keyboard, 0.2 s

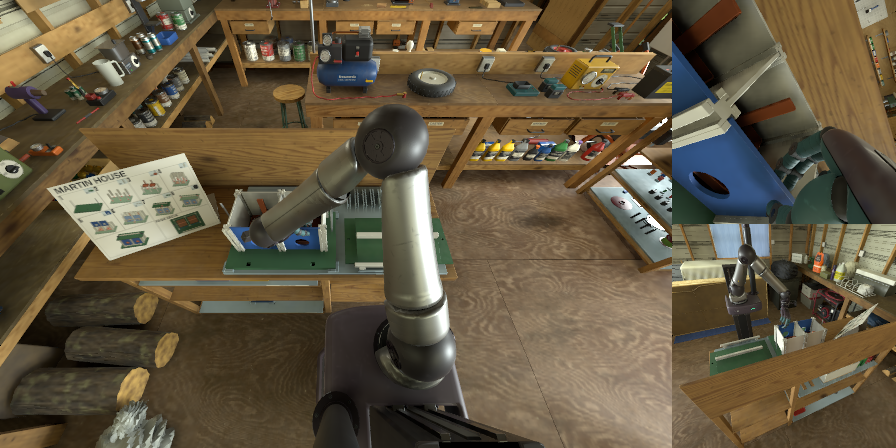R -98 638 410, 41 91 7, -3 -6 100, 15, tips 15 32 124, 24 62 125, 7 62 125, -10 40 62, -21 38 59. Base. Head 0 56. Camera 809, 0 83 56, 100 0 0

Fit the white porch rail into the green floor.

> r19 x1 ring 0 0 1 little 0 1 1
